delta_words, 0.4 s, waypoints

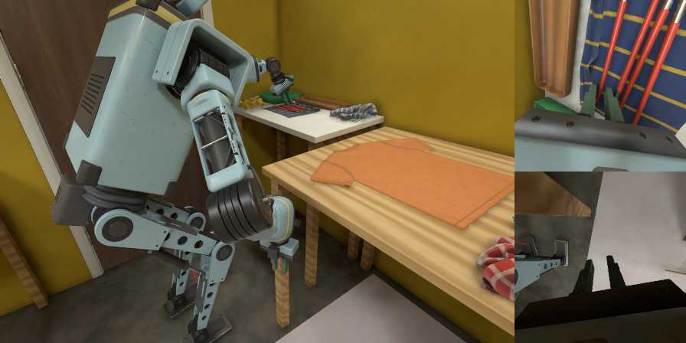R 33 665 634, 1 100 1, 85 0 -52, 24. L 145 307 1406, 38 91 18, -77 42 -48, 16. Base. Camera 1127, -3 44 90, 100 6 0

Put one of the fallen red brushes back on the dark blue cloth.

R right 0 tipaway 0 L left 7 up 21 near 4 open 1 B500500500
